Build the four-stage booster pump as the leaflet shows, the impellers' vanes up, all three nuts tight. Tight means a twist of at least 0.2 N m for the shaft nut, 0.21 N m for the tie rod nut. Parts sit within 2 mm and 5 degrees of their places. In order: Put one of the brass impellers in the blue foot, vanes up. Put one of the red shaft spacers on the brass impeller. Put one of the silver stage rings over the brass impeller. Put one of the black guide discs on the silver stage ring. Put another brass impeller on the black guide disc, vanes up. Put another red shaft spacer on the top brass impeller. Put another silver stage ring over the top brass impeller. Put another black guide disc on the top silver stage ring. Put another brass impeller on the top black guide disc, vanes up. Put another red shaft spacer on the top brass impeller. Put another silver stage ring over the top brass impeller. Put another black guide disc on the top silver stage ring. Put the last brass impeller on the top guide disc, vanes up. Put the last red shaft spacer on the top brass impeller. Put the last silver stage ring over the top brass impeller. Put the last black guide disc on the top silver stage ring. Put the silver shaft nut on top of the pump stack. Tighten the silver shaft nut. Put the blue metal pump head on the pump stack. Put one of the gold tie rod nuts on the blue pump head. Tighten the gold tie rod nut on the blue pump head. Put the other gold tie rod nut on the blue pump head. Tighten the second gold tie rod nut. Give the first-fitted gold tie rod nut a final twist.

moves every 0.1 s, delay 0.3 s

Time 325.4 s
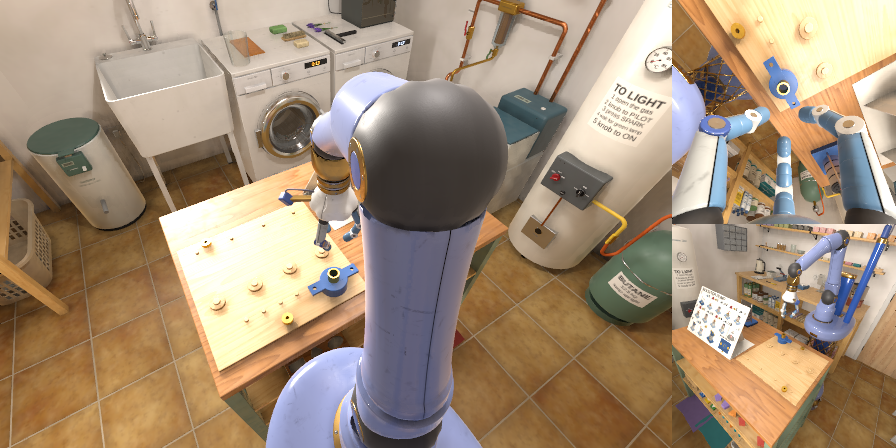C549 R499637361500600500549500587039t500473647i524514647m476514646e513533293 E471549

R500540501
R500545501
R500544499
R500538499
R500532500
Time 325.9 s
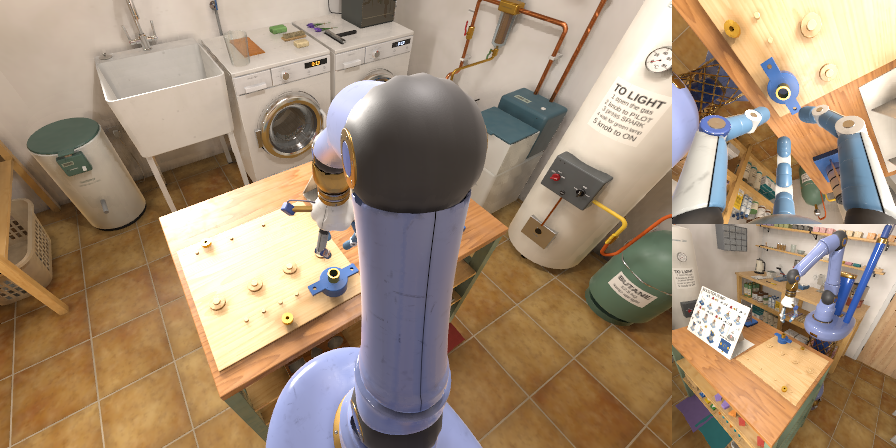C549 R499650361500600500549500587039t500473647i524514647m476514646e510536302 E471549

R500527500
R500516500
hold
hold
hold
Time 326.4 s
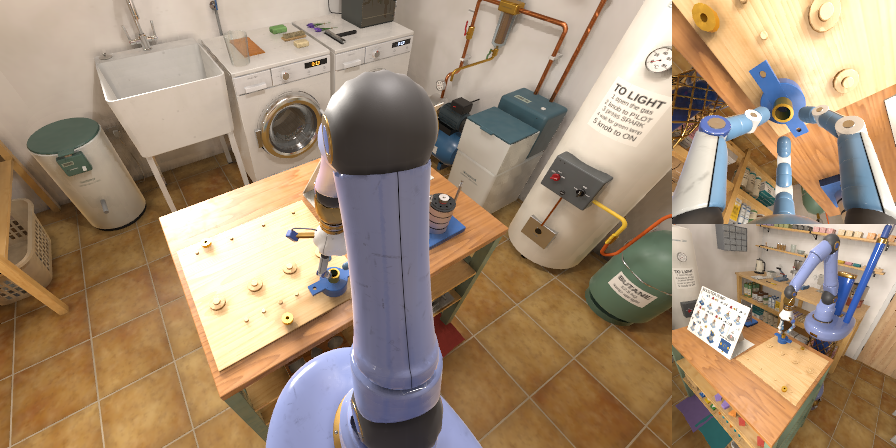C549 R499668361500600500549500587039t500473647i524514647m476514646e507540312 E471549

R500506500
R500512499
R500512499
R500510499
R500508499
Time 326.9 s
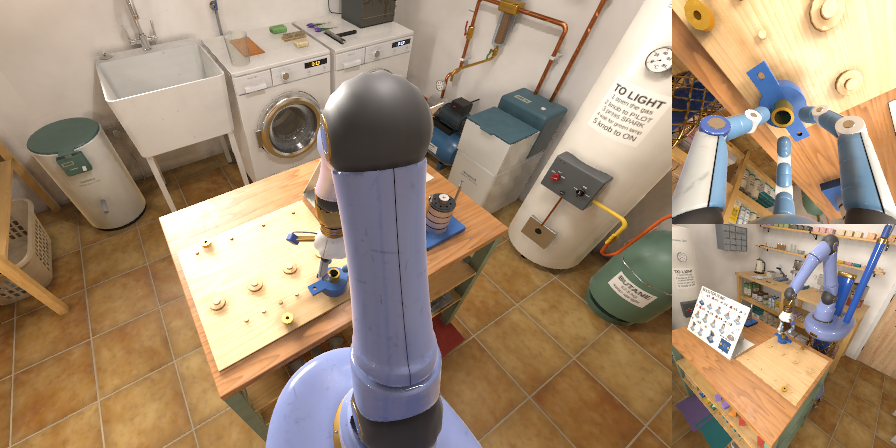C549 R499670361500600500549500587039t500473647i524514647m476514646e507541314 E471549

R500508500
R500505500
R500501500500499500500
hold
hold
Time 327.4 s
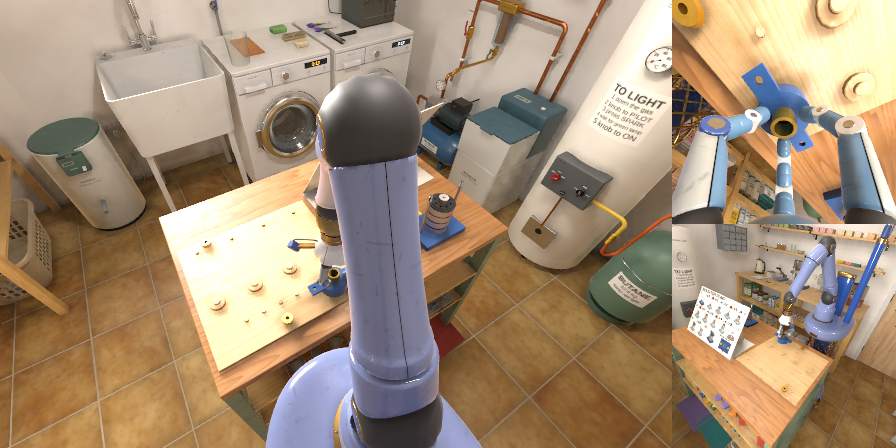C549 R499675361500600500549500587039t500473647i524514647m476514646e506543317 E471549

Rt500503500i498498500m502499500
Rt500505500i496497500m504498500
Rt500505500i496497500
Rt500505500i495498500m504498500
Rt500505500i495498500m504498500
Rt500499500i495497500m504498500
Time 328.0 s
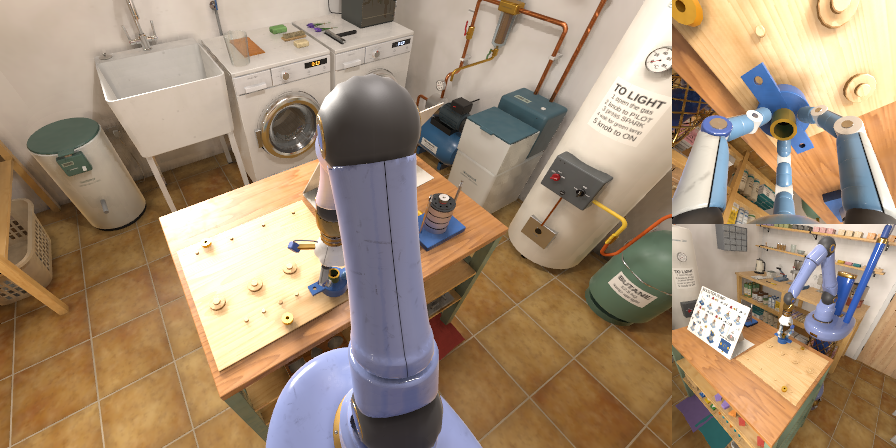C549 R499675361500600500548500588032t500477647i521512647m479512646e506543317 E471549

R500500500t500499499i500500499m504498500
Rt500503499i497498499m501499500
Rt500510497i490494495m508495496
Rt500514495i483490492m514492492
R500499500
R500494500
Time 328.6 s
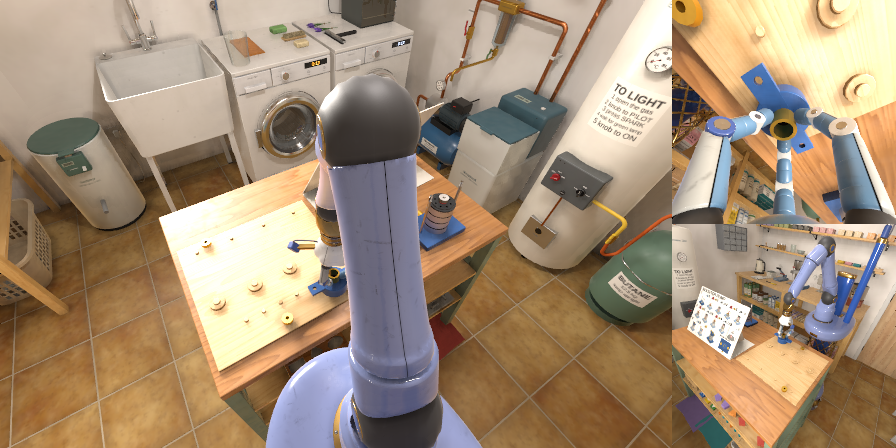C549 R498675361500600500548500588024t500480647i518511647m483510646e506543317 E471549

R500488500
R500478500t500514493i483490490m515491491
R501469500t500515493i481488489m517490490
R503455501t500517492i479487487m519489489
R506447502
R513445506
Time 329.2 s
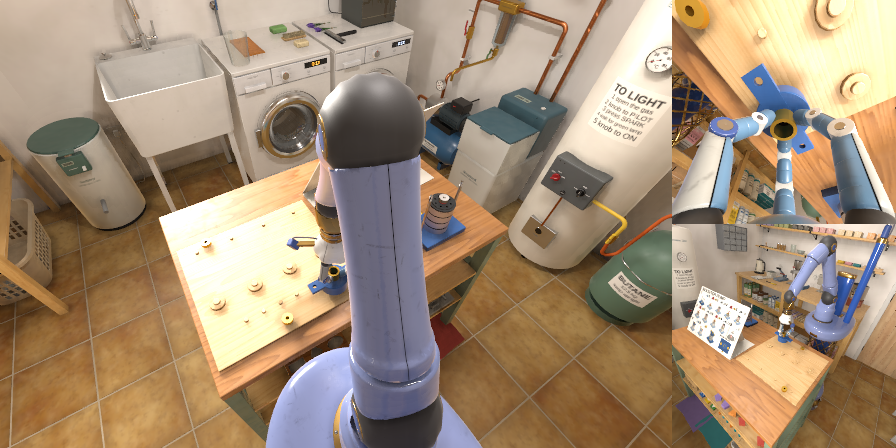C549 R498669361500600500548500588023t500480646i517510647m484510646e508540311 E471549

R521449510
R530456515
R537463519
R542472522
R546479524
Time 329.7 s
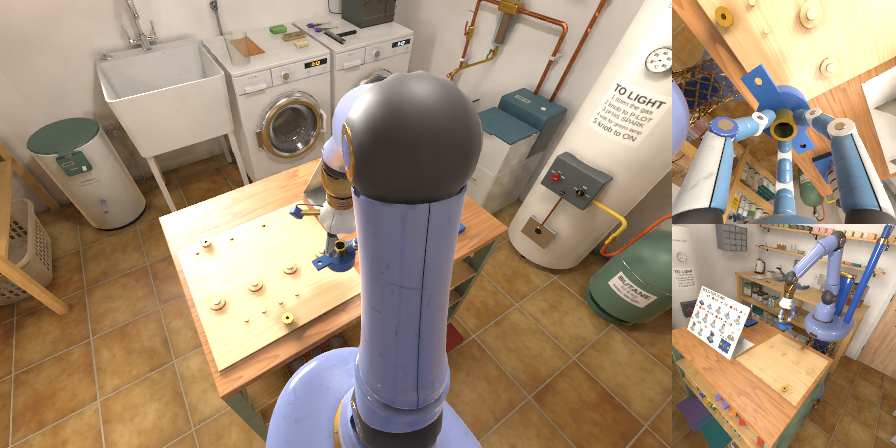C549 R505644364500600501548500588023t500481646i517510647m484510646e514534297 E471549

R548485524500501499500
R548487524
R548488524
R548487524
R548487524e517511523
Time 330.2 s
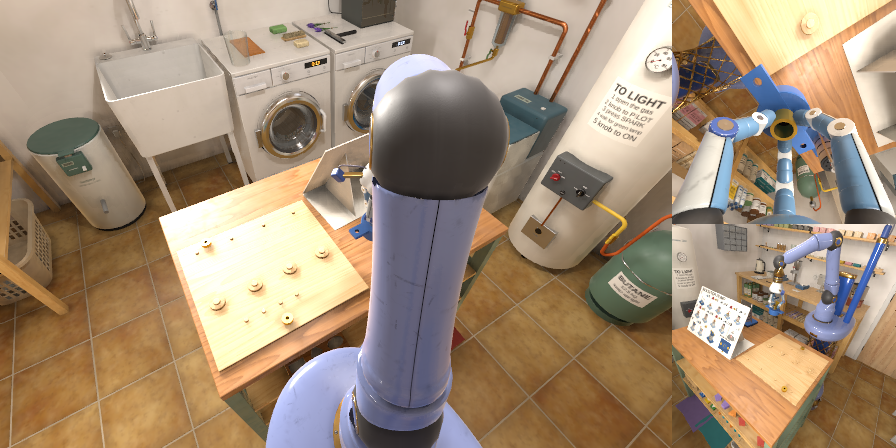C549 R528632375500600500549500587023t500481646i517510647m484510646e518536303 E471549

R548487524
R548487523
R548487523
R547487524501501500500
R546487523
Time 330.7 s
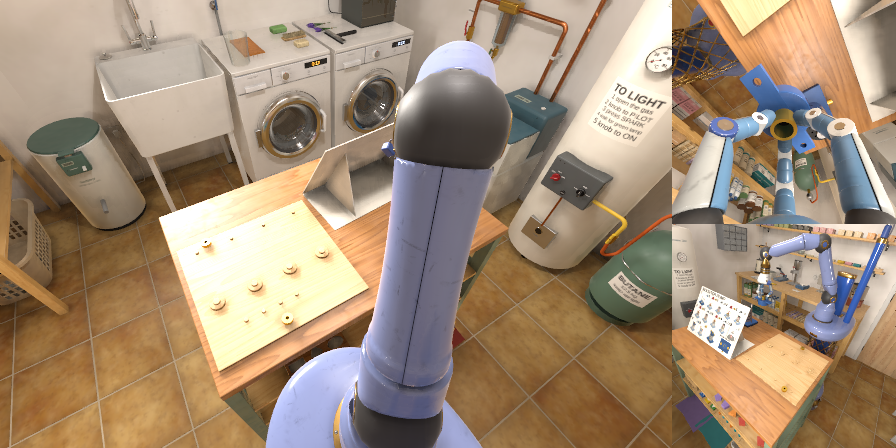C549 R553626388500600499549501587023t500481646i517511647m484510646e526542316 E471549

R538489519
R528491513
R514494507
R505496502m517488490
hold
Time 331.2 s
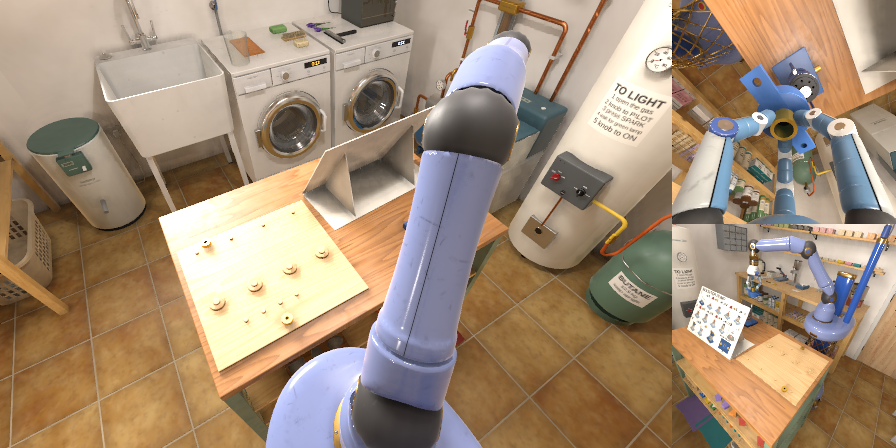C549 R575621399499600499550501587023t500481646i517511647m484510646e537554329 E471549

hold
R497505505501501500500
R494513511500502500500
R493516513500502500500
R494514512500502501500
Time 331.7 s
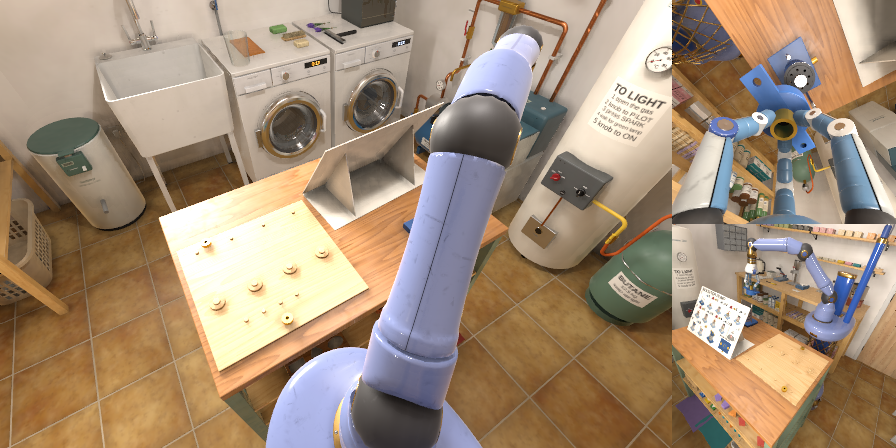C549 R578621401500600500550500587023t500481646i516511647m484510646e538555330 E471549

R497508506
hold
hold
hold
hold
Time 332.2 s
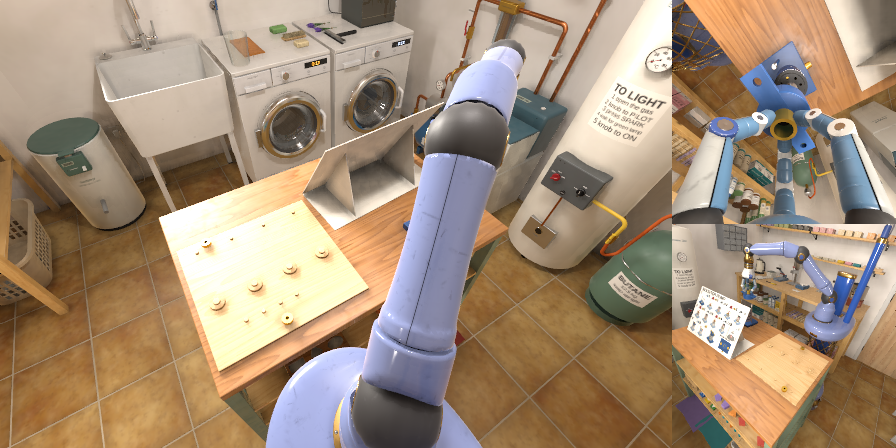C549 R575628406499600500553501585023t500481646i516511647m484510646e538559334 E471549

R497506505
R494515509
R494521509
R496519506501499499500
R498515502
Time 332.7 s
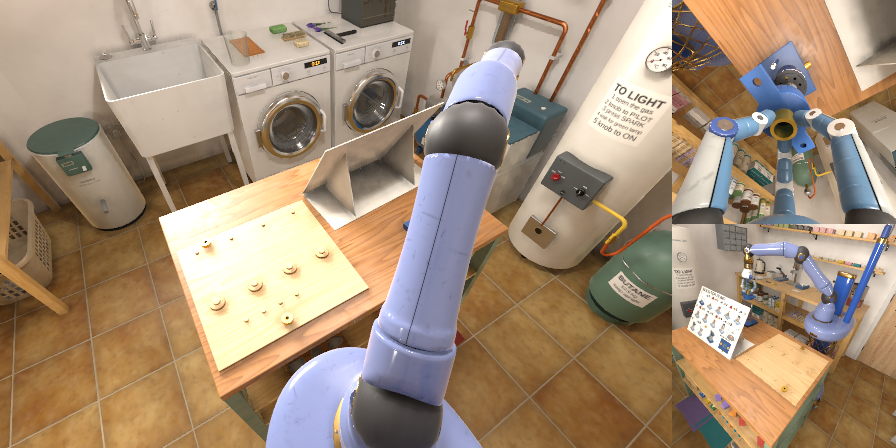C549 R575630407499600500552500585023t500481646i516511647m484510646e538561336 E471549

R499511500
R500508499
R500507499
hold
hold
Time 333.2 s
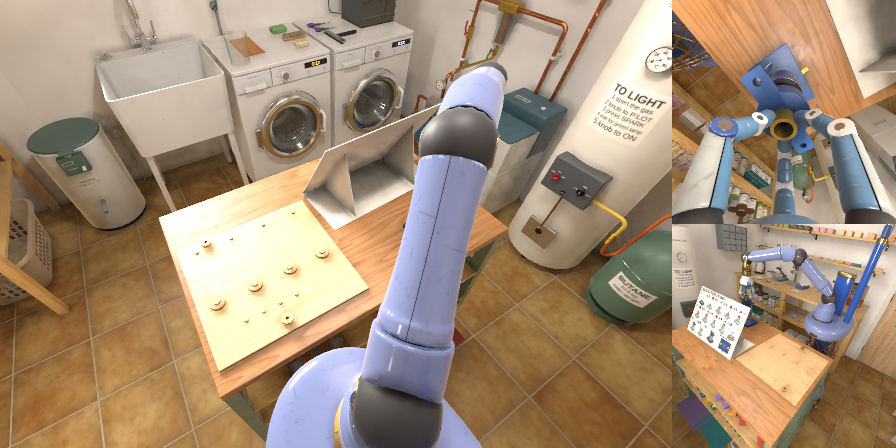C549 R573640409500600501552500586023t500481646i516511647m484510646e538562337 E471549

hold
Rt500518491i481486488
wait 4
R500499499
R499501499500501500500
R499502499
R499503500
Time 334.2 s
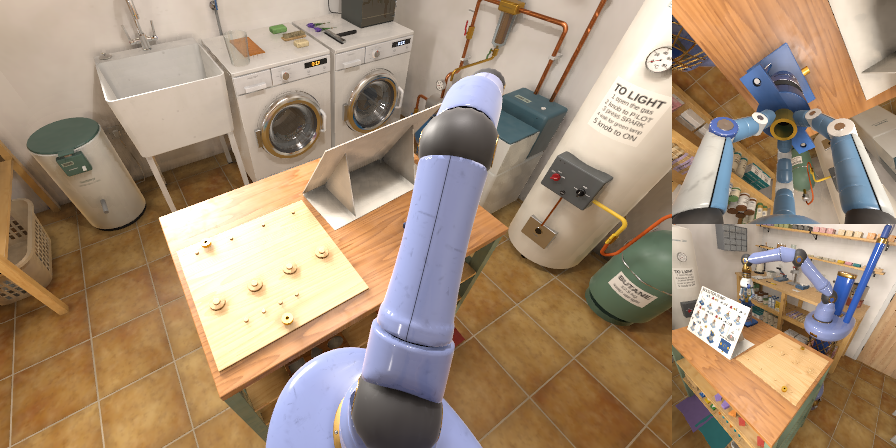C549 R573642409500600501552499586023t500481646i516511647m484510646e538562337 E471549

R500503500
R500503500
R500502499
R500502499
R500503499
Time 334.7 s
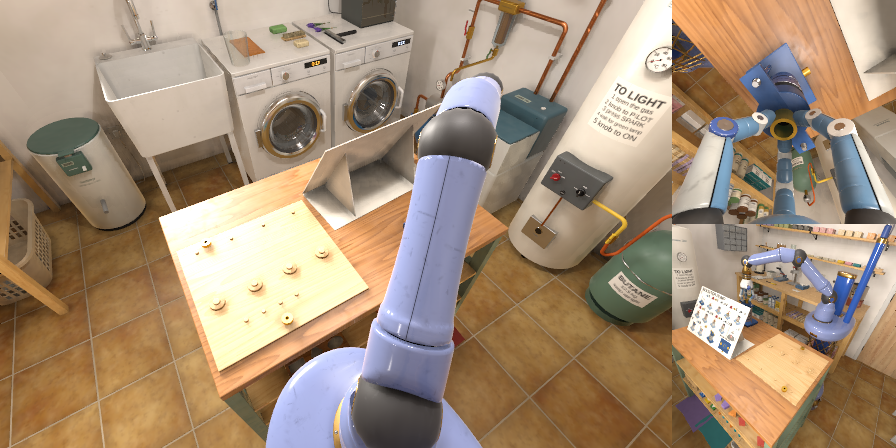C549 R573644409500600501552500585023t500481646i516511647m484510646e538563338 E471549

R500503500
R499503500
R499503500
R500503499
hold
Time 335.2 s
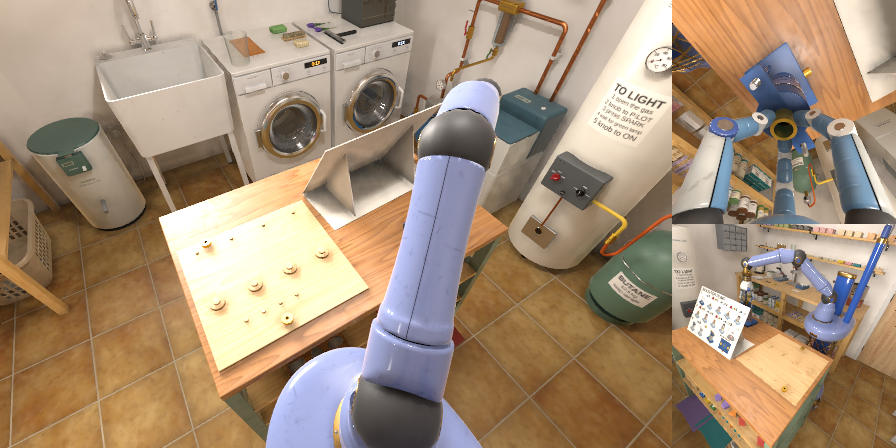C549 R573647409500600501552500585022t500481646i516511647m484510646e538564338 E471549

R500498500
hold
hold
hold
hold
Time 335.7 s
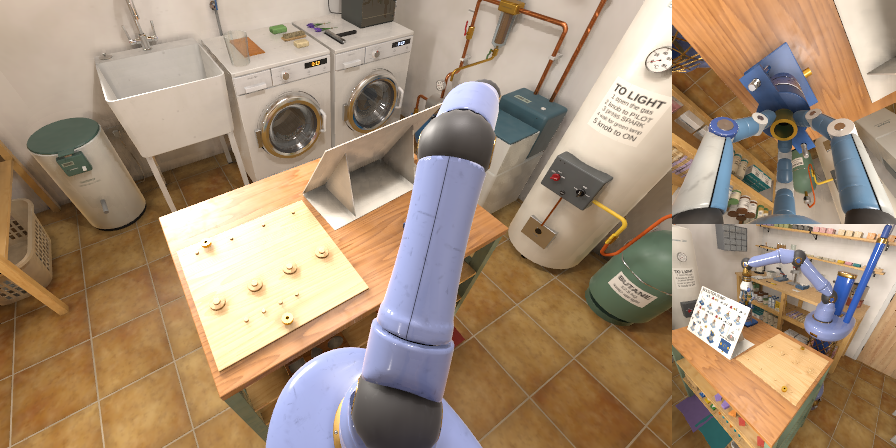C549 R573647409500600501552500585022t500481646i516511647m484510646e538564339 E471549

Rt499518491i482485488m517488490
R499500499t499512495i488490493m511492494
Rt500503499i497497499m503498499
Rt500499500i501500500m499500500
Rt500498500i501500500m499500500
R500501500t500498500i501500500m499500500
Rt500498500i502501500m498501500
Rt500495500i505502500m495502500
Rm495502500
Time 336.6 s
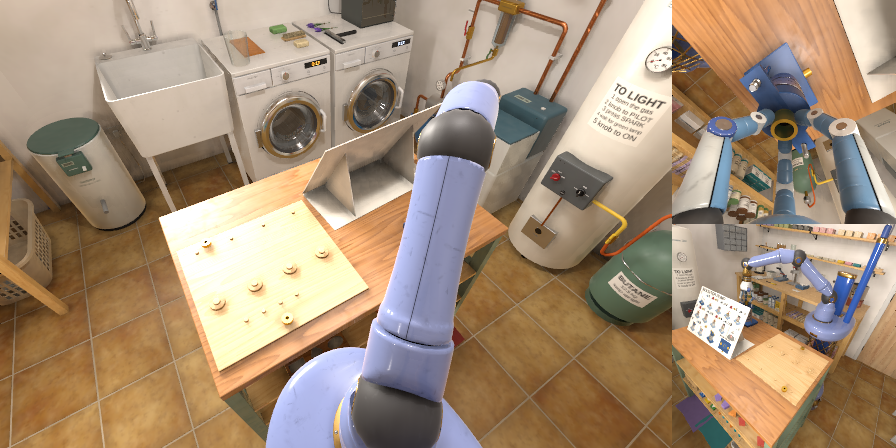C549 R573647409500600501552499585027t500478647i518512647m482512647e538564339 E471549

hold
Rm498500500
hold
hold
R500495500i500499499
R500483500
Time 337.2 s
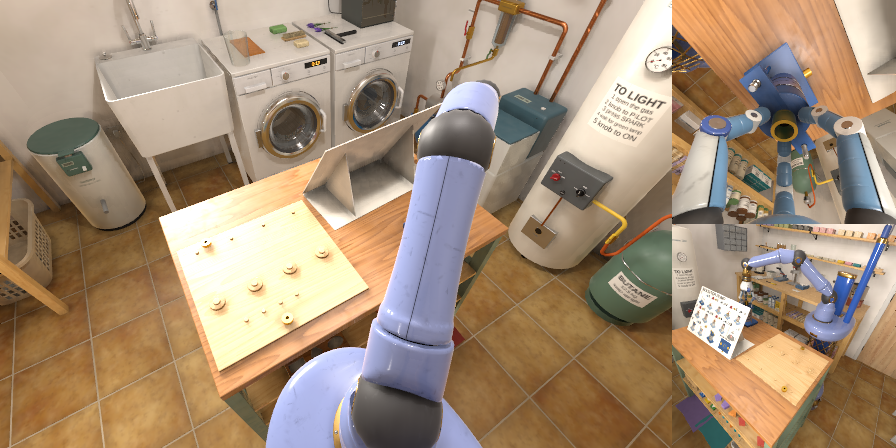C549 R573647409500600501552499585038t500474647i523514647m477513647e538564339 E471549

R496471498
R484464495
R471466492
R457480489
R450493487
R446499486499500501500
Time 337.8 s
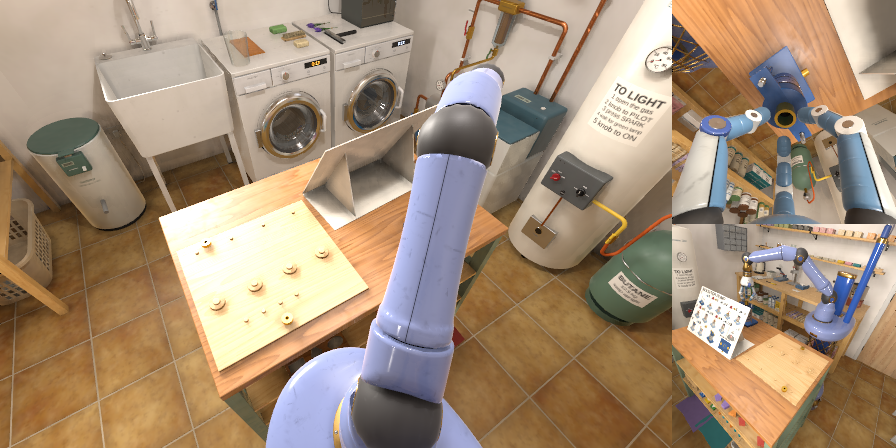C549 R569635408500600501552499585037t500474647i523513646m477513647e533557334 E471549

R445499485
R446499485
R446499486
R446500487
R445500488
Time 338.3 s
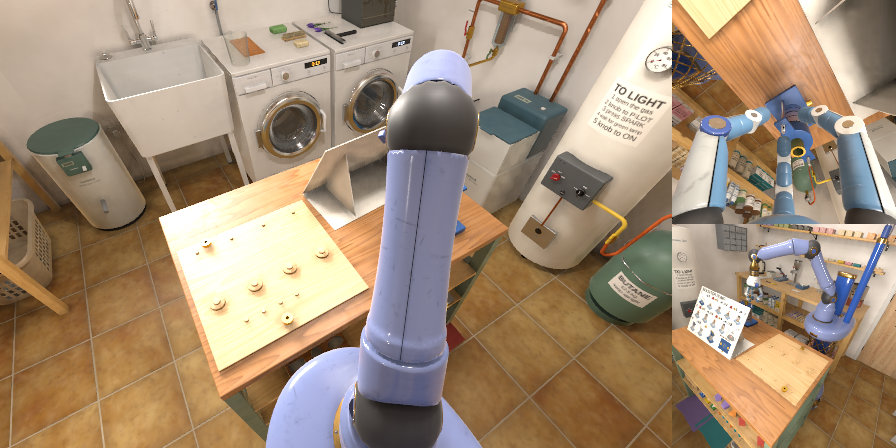C549 R542632401499600501552499585037t500474647i523513646m477513647e521547324 E471549

R445500490
R445501491499498500500
R445501492499492500500
R445502493500484500500
R445502495500477501500
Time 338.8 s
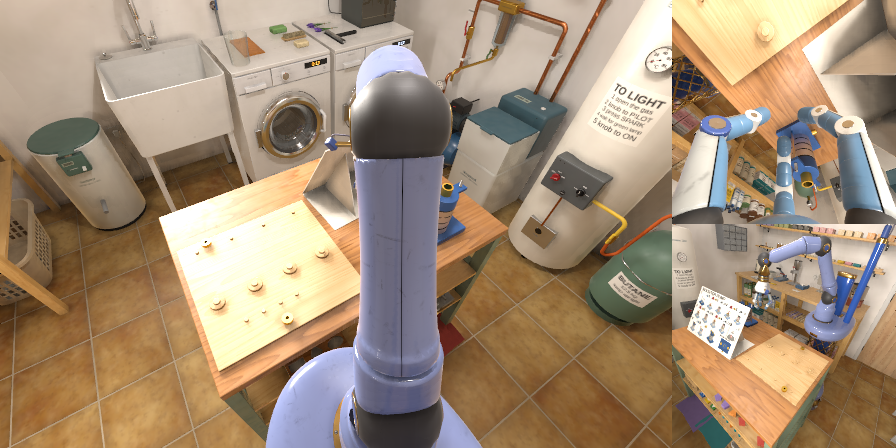C549 R514632395500600501552499585037t500474647i523513646m477513647e511543317 E471549

R445502496500472501500
R445502497500470501500
R444503498500469500500
R444504500500470500500
R444504501500470501500
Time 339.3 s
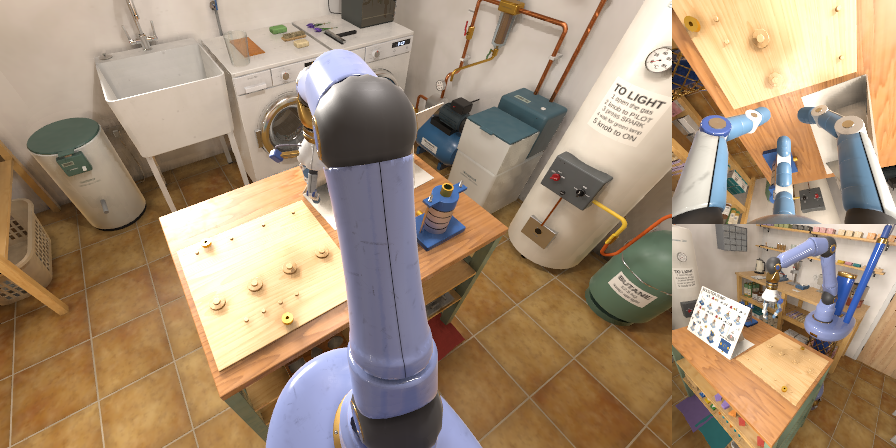C549 R485633392499600501518500598037t500474647i523513646m477513647e503544318 E471549

R446503501500470501500
R445503501501470501500
R445503501501470500500
R448503501500472500500
R458503501500477501500
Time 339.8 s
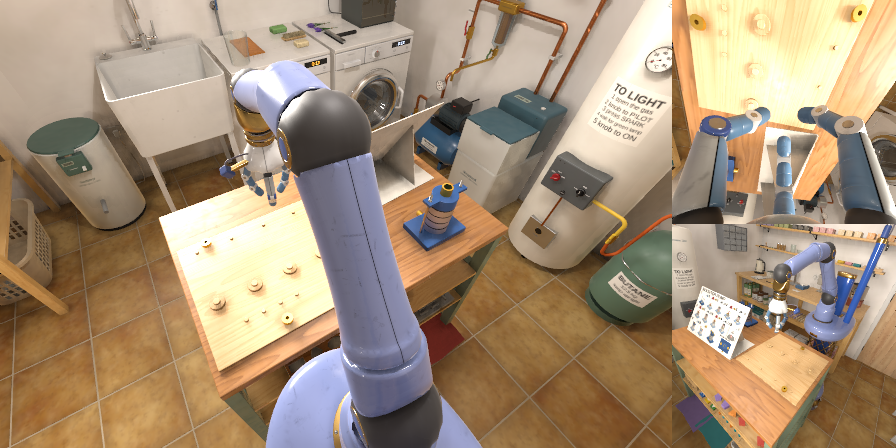C549 R456635393500600500463500593037t500474647i523513646m477513647e493552325 E471549

R471503501501484501500
R486501500501492501500
hold
hold
hold
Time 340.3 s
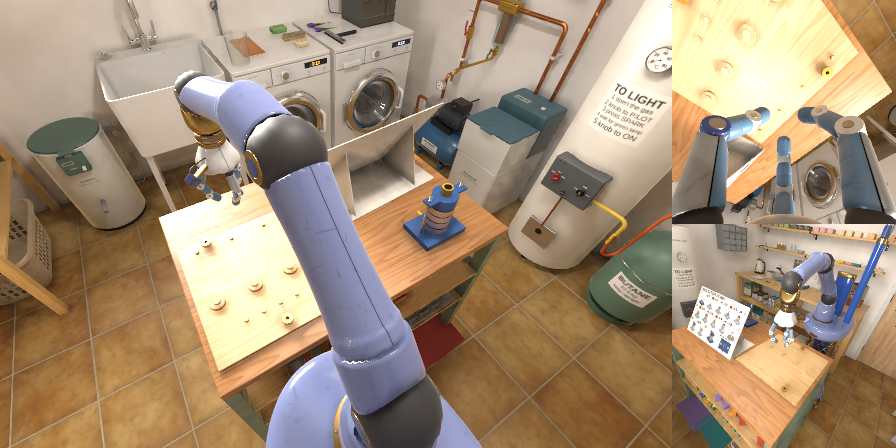C549 R434637393500600500429500571037t500474647i523513646m477513647e483561330 E471549

hold
R500500500
R500500501
hold
hold
hold
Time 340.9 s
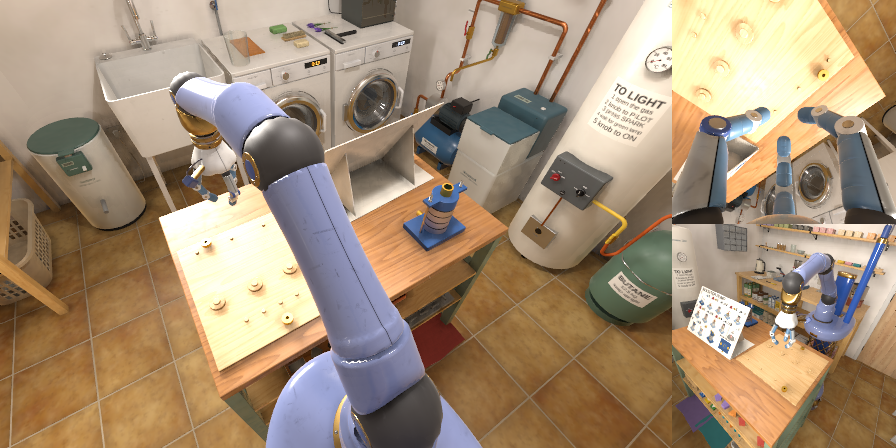C549 R433637393499600500429500570037t500474647i523513646m477513647e483561330 E471549

B500502500
B500509500
B499520500
B498531500
B498537500
B498536500
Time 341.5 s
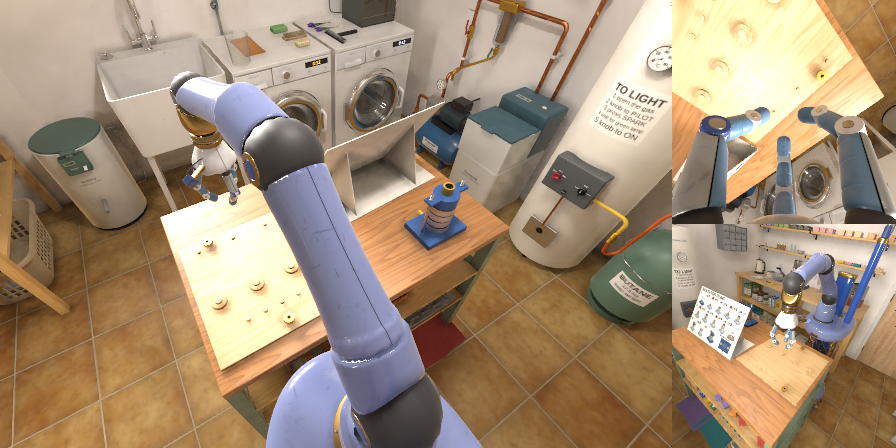C549 R433637393499600500429499571037t500474647i523513646m477513647e483561330 E471549

B498530500
B499520500
hold
hold
hold
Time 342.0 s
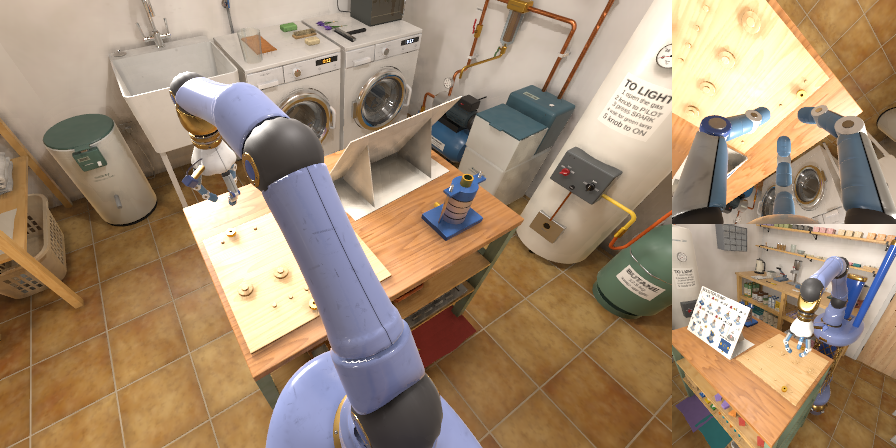C549 R434637394499600500429500571037t500474647i523513646m477513647e484561331 E471549

hold
hold
hold
R496512506t500501500i499499500m501499500
R491527512t500503499i497498499m504498498
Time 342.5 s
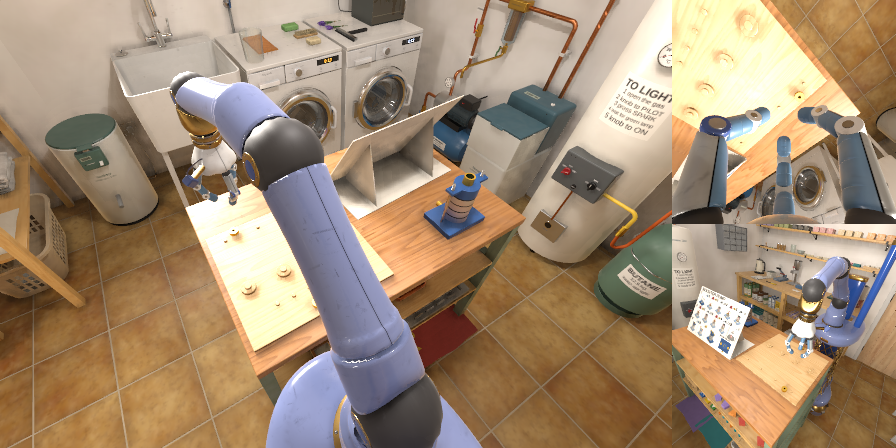C549 R434637394499600500429500571037t500474647i523513646m477513647e484561330 E471549

R487540518t500501500i499500500m501500500
R485546520
R486549519
R488548516501500500500
R492544511
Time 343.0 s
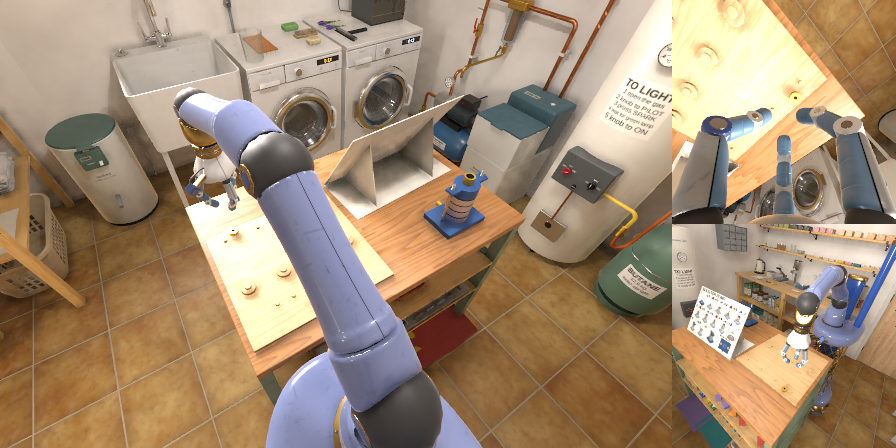C549 R429651400500600499429500570034t500475646i521513646m478513646e478574337 E471549

R496539506
R498534503
R499529501
R500517500
R500506500500500500500
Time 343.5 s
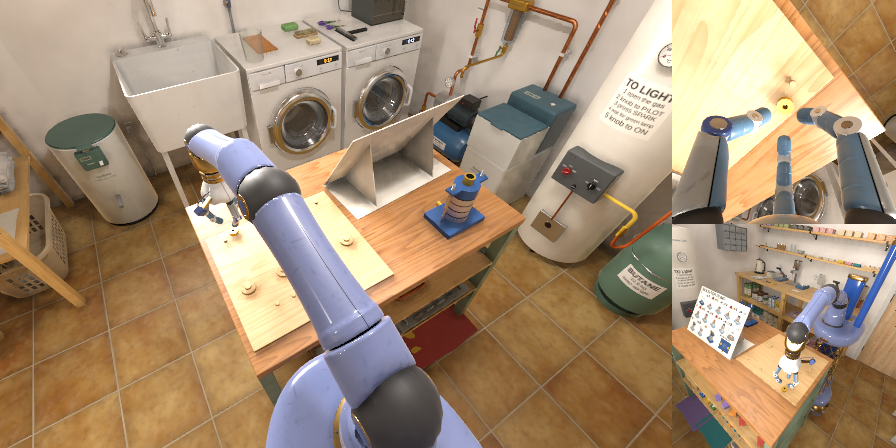C549 R425674405500600500429500570035t500475647i521513646m478513647e473591342 E471549

hold
R500499500
hold
hold
R500506500
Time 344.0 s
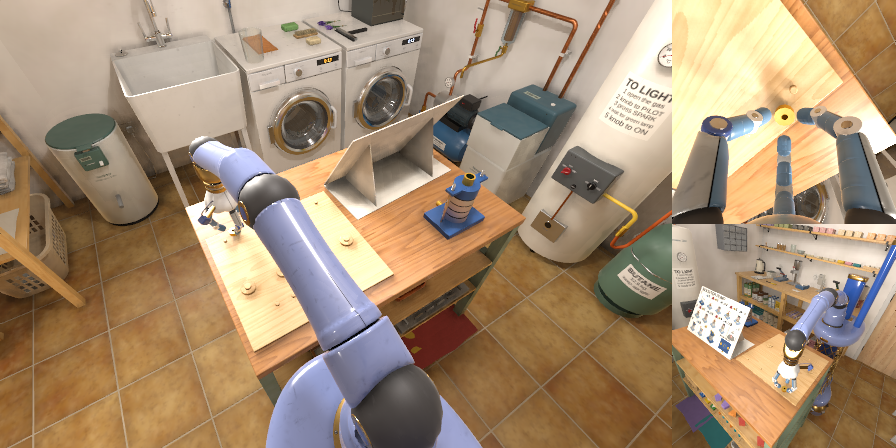C549 R425678405500600500429500570035t500475647i521513646m478513647e473593343 E471549

R499512500
R499513500
R500510500
R500505500
hold
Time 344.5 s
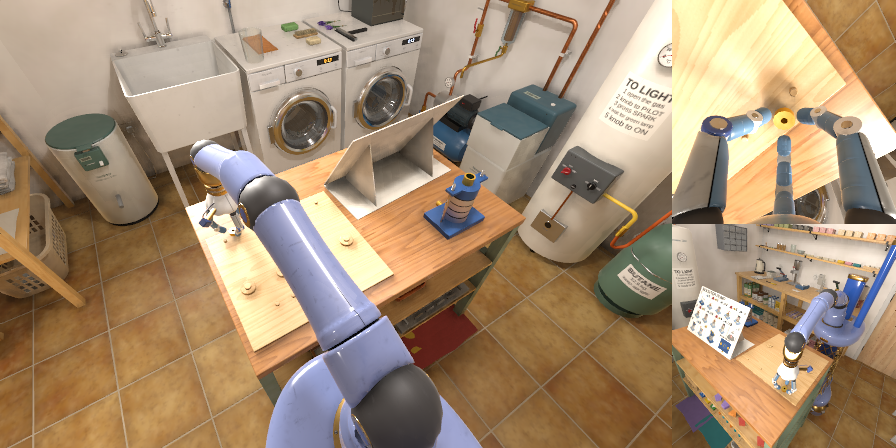C549 R425682405500600500429500570035t500475647i521513646m478513647e472596343 E471549

R500500500
hold
Rt500503500i499499500m502498500
Rt500505500i497498500m504497500
Rt500505500m504497500
Rt500505500i497498500m505497500
Rt500505500i497498501m505498500
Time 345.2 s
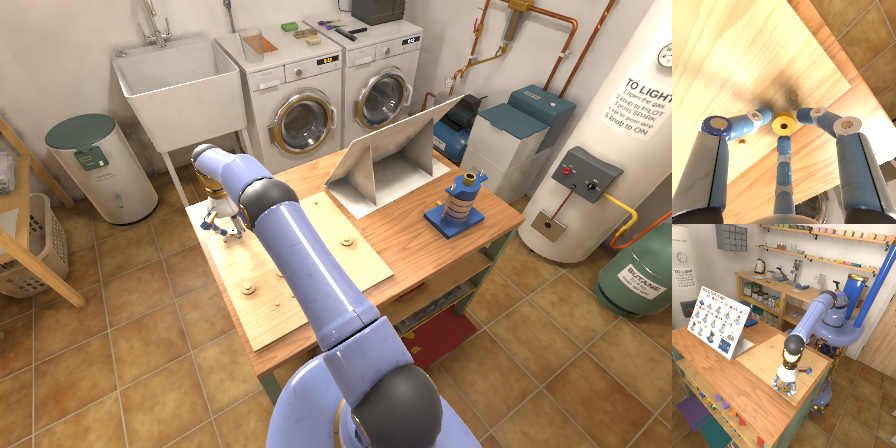C549 R425683405500600500429500570033t500476647i521513646m479512647e472596343 E471549

Rt500503500i497498501m505497500
Rt500502499i498499499m503498498
Rt500505497i494496496m507496496
R500499500t500508496i490494494m510494494
R500494500
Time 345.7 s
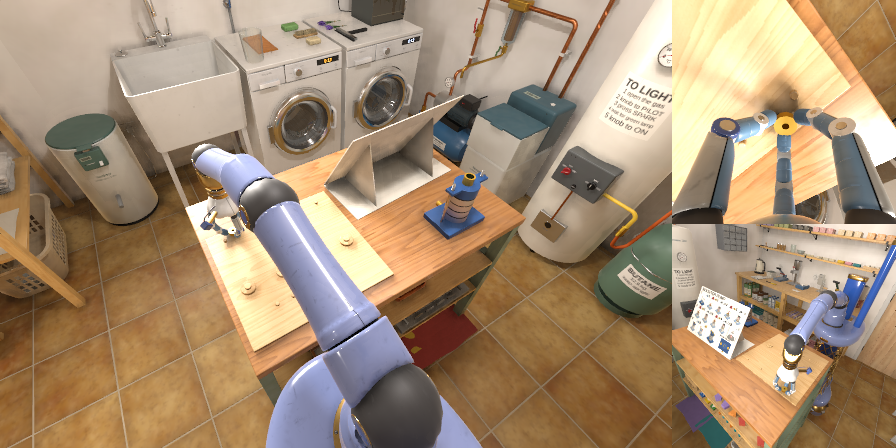C549 R425683405500600500429500570024t500481647i518511648m483510648e472596343 E471549

R500487500t500505498i494496497m506497497
R501478500
R505470499
R518466498
R532466496
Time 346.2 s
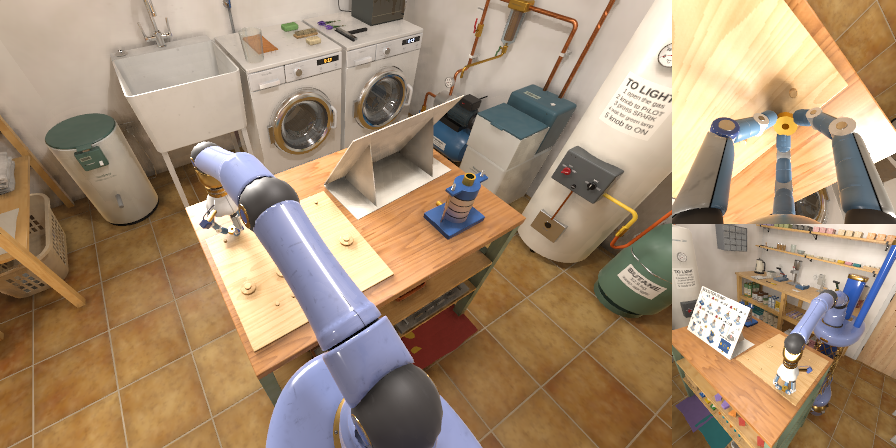C549 R425680405500600500429500570022t500482646i518510646m484509646e473593343 E471549

R545472495
R552480494t500506498i492496497m508496497
R554484494t500507497i491495496m509496496
R555485494i490495496m509495496
R555485494i490494495
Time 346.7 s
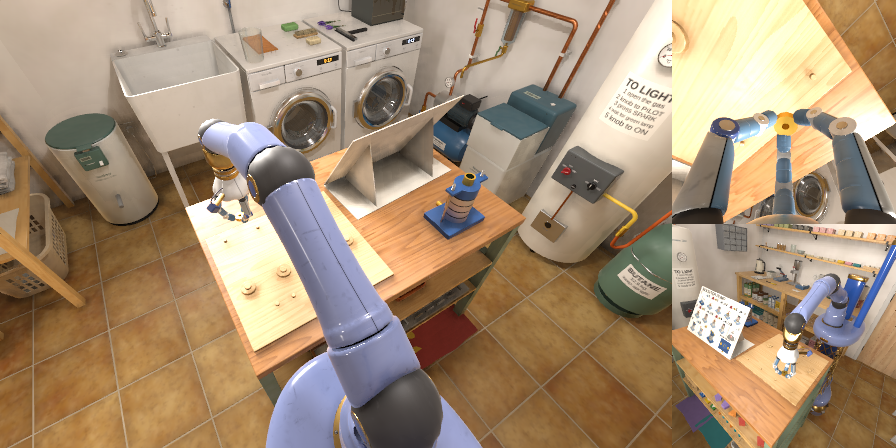C549 R439664404500600500429499570022t500482646i518510646m484509646e484572339 E471549

R555486494
R555486495
R555486496
R555485497
R555485498
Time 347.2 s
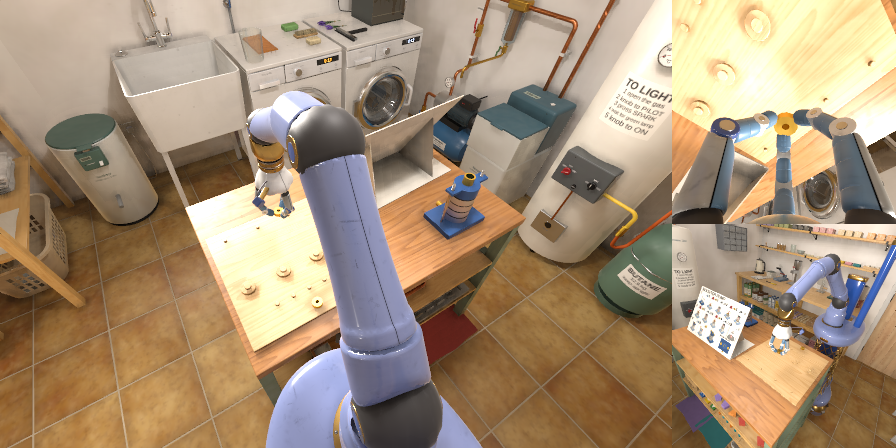C549 R468657400499600500429499570022t500483646i517511646m484509646e500557333 E471549

R555485499500500499500
R554486500500499499500t500505498i492495497m508497497
R554485501500497499500i493496497m508498497
R555485503500496500500t500504498i494496497m507498497
R555485504500495500500
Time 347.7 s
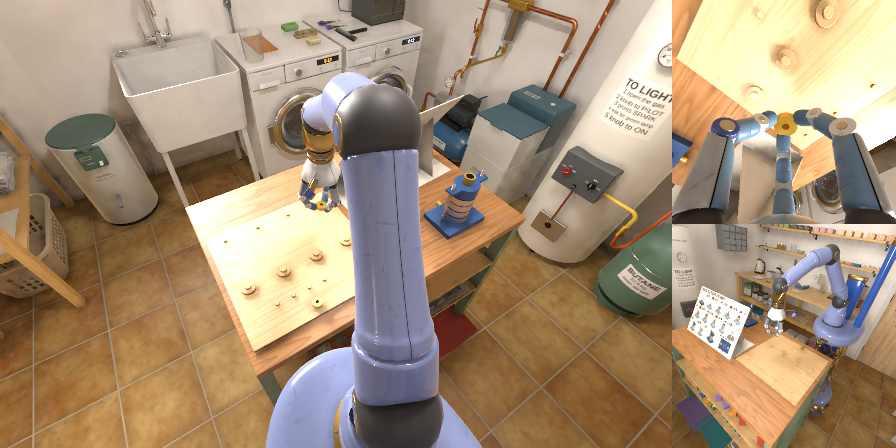C549 R497649399500600500429499570022t500483646i517511646m484509646e514549327 E471549

R555486505500494500500t500505498i492495496m508497497
R554486506499494499500t500506498i491495496
R554485507500495499500i490494495m509496496
R554485508500495499500t500505498i491495496m508496497
R554486507500495500500t500504498i493496497m506497497
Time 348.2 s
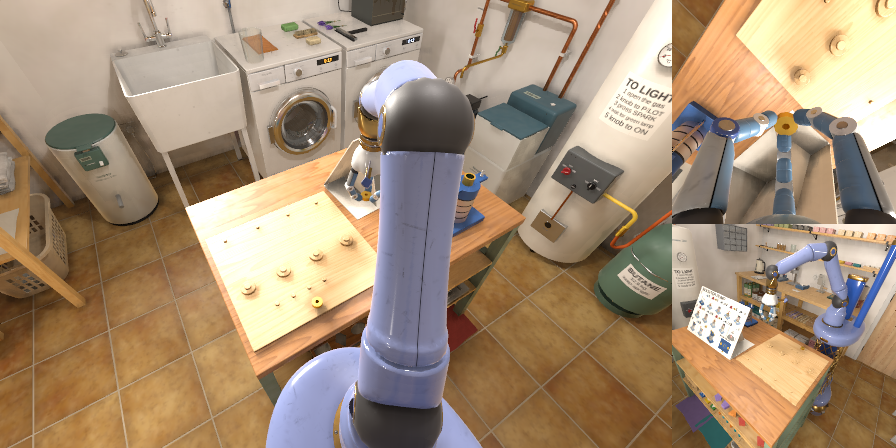C549 R525642400499600500423499564022t500482646i518510646m484509646e525548325 E471549

R554486508500495500500
R554486508500495500500t500505498i492496497m508497497
R553486508500494499500m507498497
R551487508501494499500
R543489507501496499500i491495496m508497497
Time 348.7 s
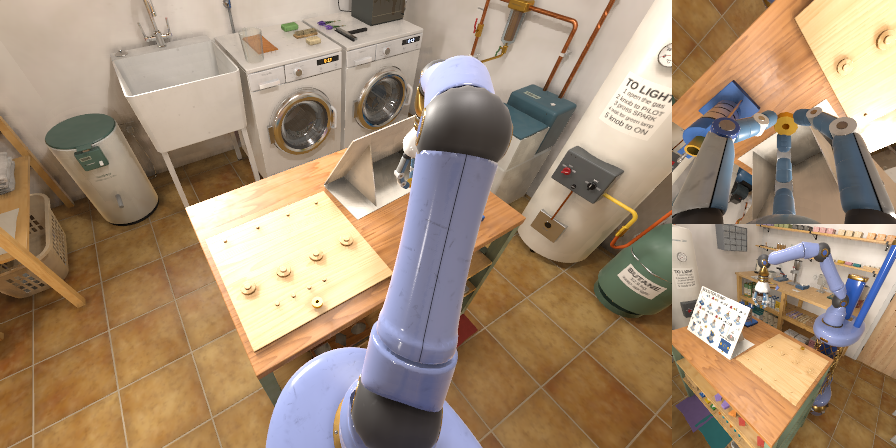C549 R554634404499600500417500556022t500482646i518510646m484509646e536553328 E471549

R532492504500497500500t500506497i490495495m509496496
R517495502i489494495
R506498501
Rt500503499i492496497m506497497
hold
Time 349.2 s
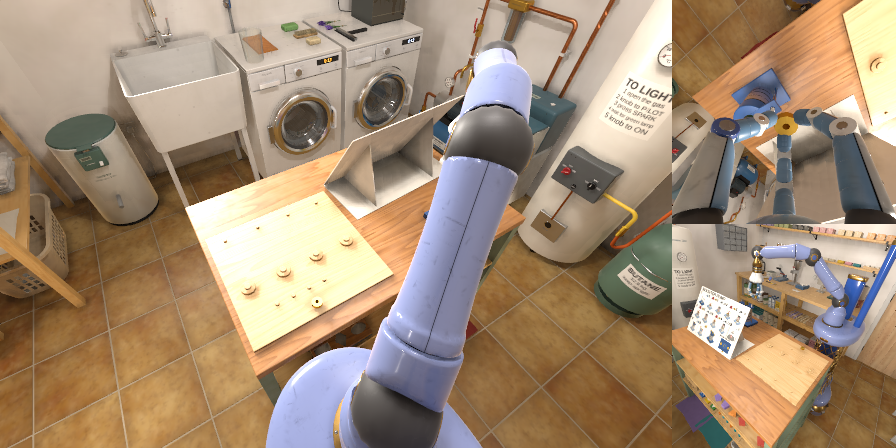C549 R576628407499600499413500549022t500483646i518510646m484509646e545560332 E471549

hold
hold
R499499500
hold
hold
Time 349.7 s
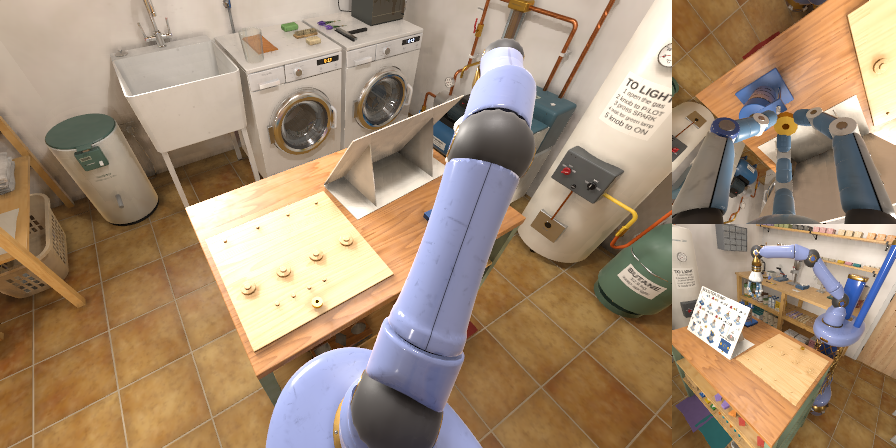C549 R576628407500600500413500549022t500482646i518510646m484509646e546560332 E471549

hold
R502505505
R505510510
R507513513
R507512512
R504507507
hold
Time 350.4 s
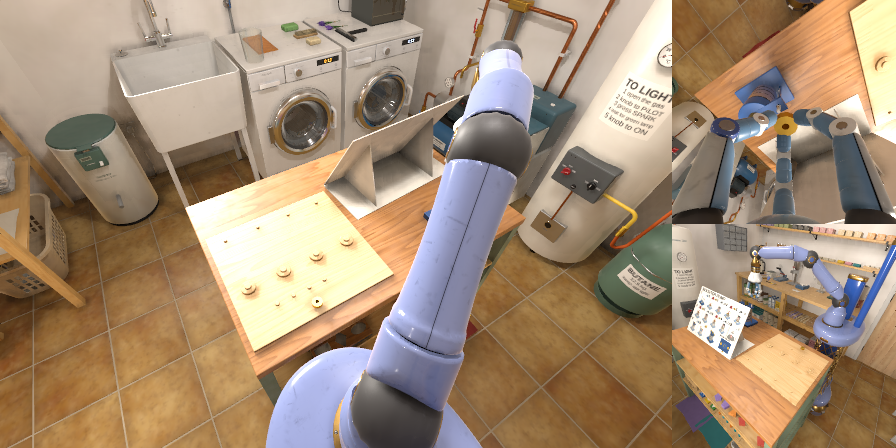C549 R577631410500600499413500549022t500482646i518510646m484509646e547565336 E471549

R500500500
hold
R500501500i491496496m506499498
R501508499
R502516499
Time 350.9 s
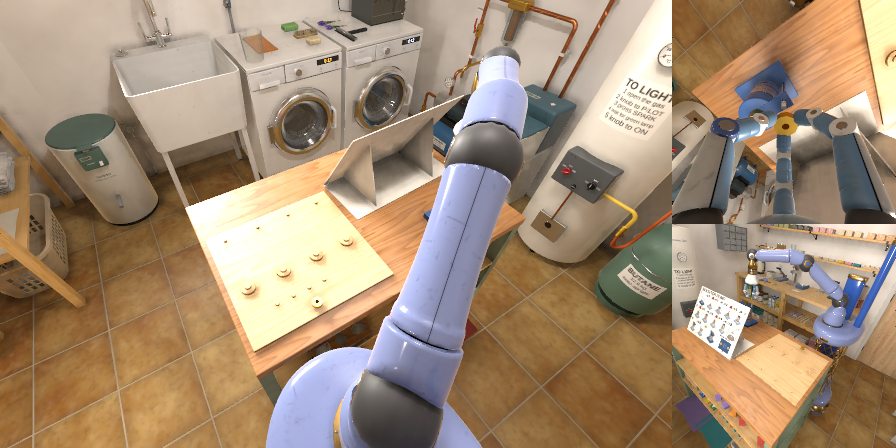C549 R579633413500600500413500549022t500482646i518510646m484509646e548568338 E471549

R502519500
R501516500
R500508499
R500502500
hold
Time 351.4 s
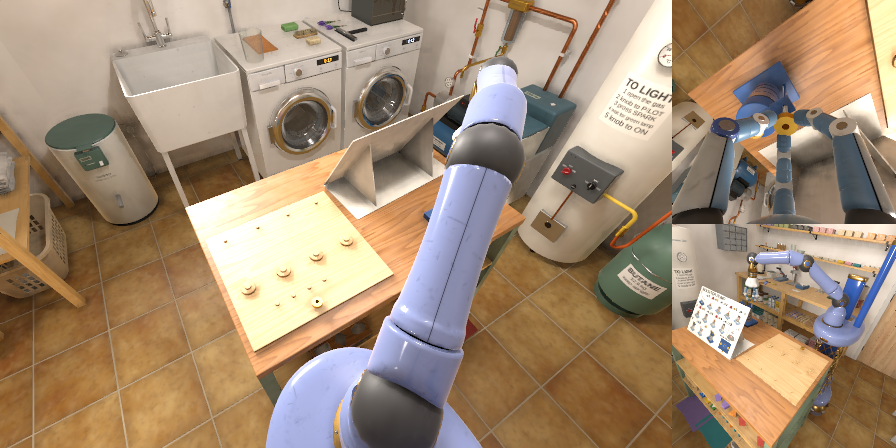C549 R579640413500600499413500549022t500482646i517511646m484509647e548569338 E471549

hold
hold
R500502499
R500504499
R500505500
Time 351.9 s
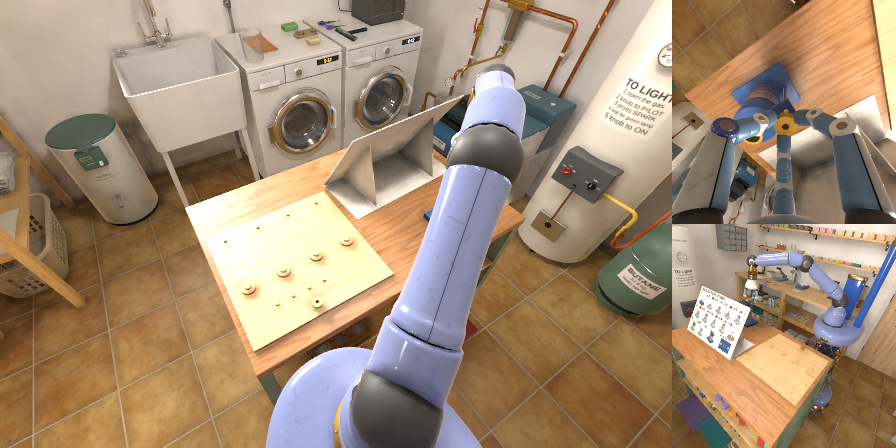C549 R579641413500600500413500549022t500482646i517511646m484509647e548569338 E471549

R500505500
R500506500
R500499500t501505498i490495495m508498497
hold
hold
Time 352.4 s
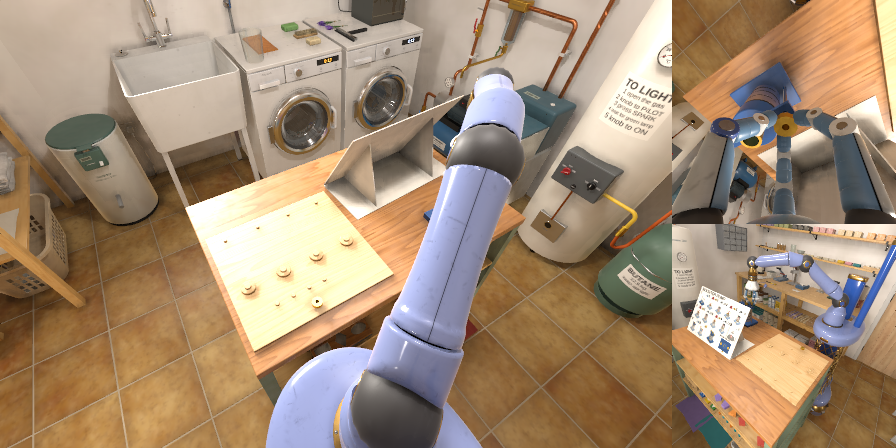C549 R579643412500600500413500549022t500482646i517510646m484509646e549569338 E471549

Ri492495496
hold
hold
R500496500t500504499m506498498
R500494499501500499500
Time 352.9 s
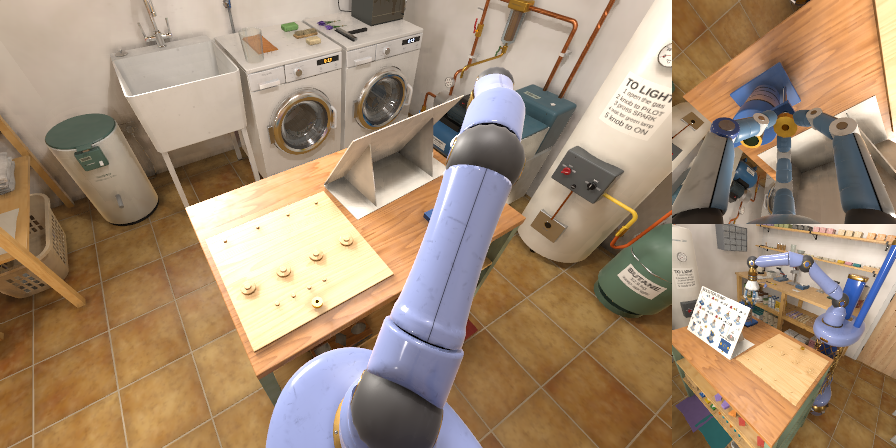C549 R579643412500600500413500549022t500482646i517511646m484509647e548569338 E471549

R499495499
Ri492496497m507498497
hold
hold
hold
